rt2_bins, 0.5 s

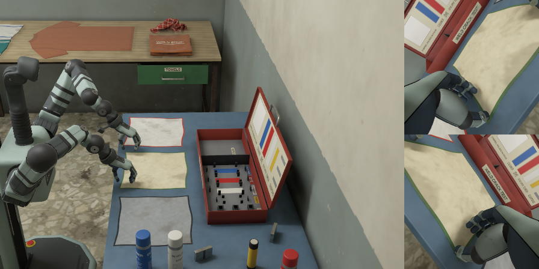R 434 -106 29, -1 1 -100, 99 14 -1, 35, tips 12 16 104, 18 63 105, 3 63 105, -10 64 102. L 442 107 33, 0 0 -100, -99 14 0, 35, tips 13 -15 104, 18 -63 105, 3 -63 105, -10 -64 102. Base. Camera 588 -1606 1132, 8 85 -52, 100 -8 3

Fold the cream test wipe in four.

0 128 128 127 128 128 128 143 128 128 128 128 128 128 128 128 128 128 128 128 127 128 127 128 128 128 141 128 128 128 128 128 128 128 128 128 128 128 128 128 128 128
